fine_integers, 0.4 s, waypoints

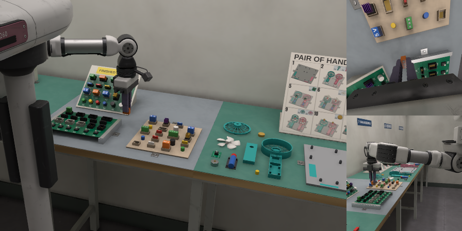R 741 -121 877, 0 0 -100, -100 4 0, 12. Camera -449 -550 1427, 89 19 -41, 23 -97 5
74076,-12055,87721,21723,-22690,-47,1158

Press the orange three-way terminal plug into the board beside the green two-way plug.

73676,224,87410,21731,-22682,-123,0
